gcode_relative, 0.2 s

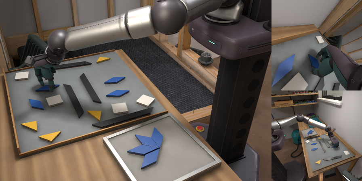R 708 -137 29, 0 0 -100, 39 -92 0, 26, tips 15 18 124, 15 76 125, 6 43 74, -10 40 66, -22 39 59. Base. Camera 794 858 650, -34 -75 -57, -91 41 0

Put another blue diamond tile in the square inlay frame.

G91 G1 X0.0 Y0.0 Z-1.1 A0.0 B0.0 C0.0 S26.9
